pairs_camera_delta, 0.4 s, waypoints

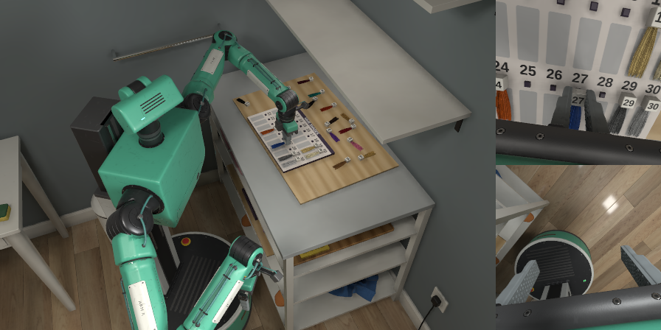R 11 380 1401, 8 68 73, -29 71 -64, 110. L 162 -104 1912, 6 68 73, 38 66 -65, 17. Base. Camera 1389, -7 -68 -73

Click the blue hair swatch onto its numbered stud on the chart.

R: position x=+0 y=+0 z=+0 | L: position x=+1 y=+13 z=+14 rotation rx=+0.0 ry=+0.1 rz=+0.1 grip=-17 | base forward=+0 left=+0 turn_left=+0.0
